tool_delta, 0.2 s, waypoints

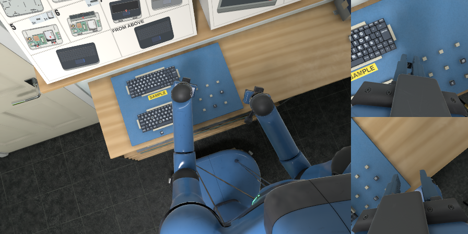R 307 1229 315, 9 90 42, 98 0 -21, 45. L 25 1268 366, 10 91 41, 97 0 -24, 14. Base. Camera 1342, -2 98 17, 100 2 0

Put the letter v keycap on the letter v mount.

R500500500 L449471479509499479486 B500500500
